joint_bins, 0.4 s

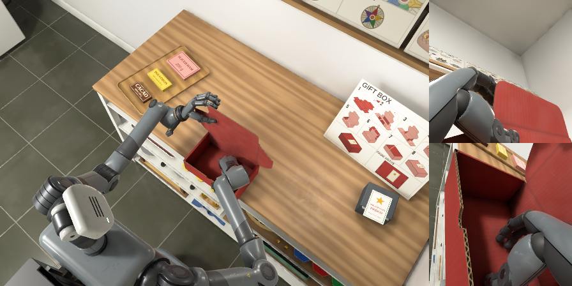R joints 38 44 -58 102 48 -49 13, 562 -46 839, -1 2 -100, 66 75 1, 54, tips 16 11 124, 27 82 125, 6 81 125, -16 83 121. L joints 27 12 6 73 135 -60 -75, 655 71 1079, 29 -96 0, -30 -9 -95, 55, tips 20 -11 124, 27 -82 125, 6 -82 125, -16 -82 121. Torso joints 682. Base. Camera 57 -406 2245, 37 30 -88, 58 -81 -3

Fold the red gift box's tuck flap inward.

128 128 128 128 128 128 128 151 128 128 128 128 128 128 128 129 128 128 128 128 144 129 139 100 128 79 75 145 126 127 128 128 127 128 128 128 128 128 128 128 128 128 128 128
